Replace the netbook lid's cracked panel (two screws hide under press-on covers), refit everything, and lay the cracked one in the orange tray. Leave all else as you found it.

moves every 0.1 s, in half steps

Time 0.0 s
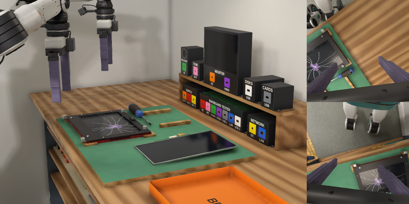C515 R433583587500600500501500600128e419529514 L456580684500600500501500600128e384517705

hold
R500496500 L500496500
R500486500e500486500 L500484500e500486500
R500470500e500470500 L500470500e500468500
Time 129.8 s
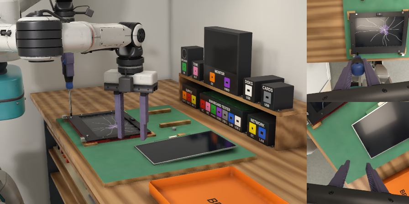C515 R487601544500600500596500471050e447528480 L428579642500600500558500419031e403505713

L502504499500384500500
L502504499500392500500e488464486
L500504500500434500500
L500504500500476500500
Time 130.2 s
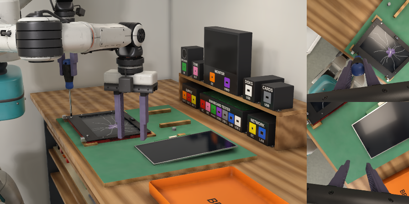C515 R486601544500600500596500471050e447528480 L428579642500600500595500467031e400498711

hold
hold
L498496501
L498486501
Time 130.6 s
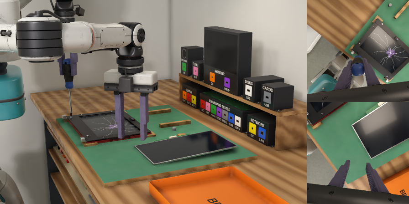C515 R487601544500600500596500471050e447528480 L428578642500600500595500468031e400498711

L500476500
L503476500500508500500
L517484507500546500500
L533492514500586500500
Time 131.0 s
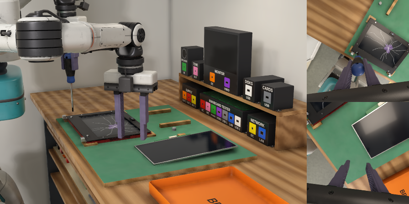C515 R486601544500600500596500471050e447528480 L430574643500600500584500446031e399498711

L540498518500604500500e514528507
L539498517500608500500
L539496517502608499500
L539496517502610499500
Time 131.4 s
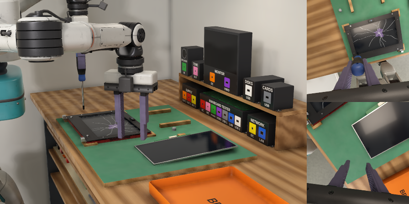C515 R487601544500600500596500471050e447528480 L439573647500600500517500402031e403505712

L539496517500610500500
L539496517499608498500e510522502
L539496517499608498500e508518501
L537496518500608500500e513518497
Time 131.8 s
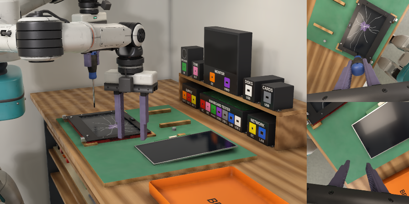C515 R486601544500600500596500471050e447528480 L448572650500600500439500421031e406510713

L539498517500610500500e514518495
L539496517500610500500
L539496517502608499500
L539496517502608499500
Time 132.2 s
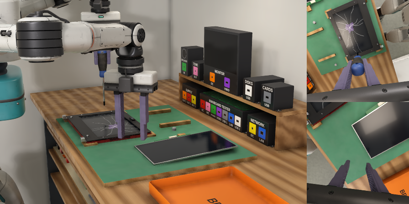C515 R487601544500600500596500471050e447528480 L456571654500600500400500493031e409515712

L537496518500610500500
L539496517500610500500
L539496517500608500500e513508491
L539496517500608500500e512502489
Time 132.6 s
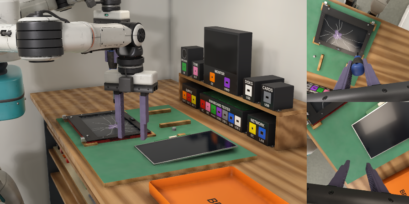C515 R487601544500600500596500471050e447528480 L465570658500600500428500569031e412518710

L537498518500610500500
L534498515502602499500
L522496510500562497500
hold
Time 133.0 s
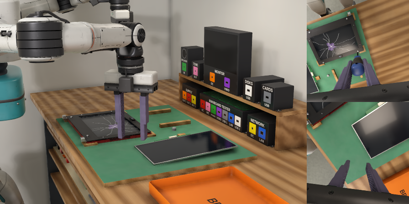C515 R487601544500600500596500471050e447528480 L471570661500600500478500598031e415519708

L500500500500504500500
hold
hold
L500514500500498500500
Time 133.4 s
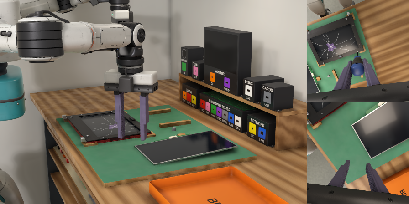C515 R487601544500600500596500471050e447528480 L471570661500600500479500598031e415520708

L500528500
L500534500
L500532500500498500500
L500526500
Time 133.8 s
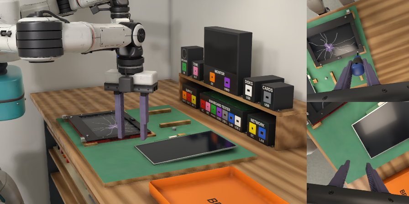C515 R487601544500600500596500471050e447528480 L471578661500600500478500597031e415523709

L500518500500492500500
L500510500500452500500
L498506501500408500500
L498504501500390500500
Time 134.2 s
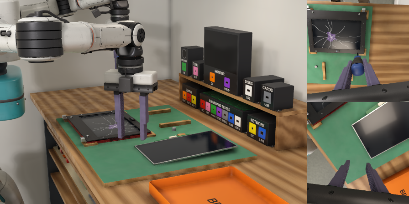C515 R486601544500600500596500471050e447528480 L471579661500600500436500577031e415524709

L498504501500386500500e496488501
L498504501500386500500
L498504501500386500500
L498504501500386500500
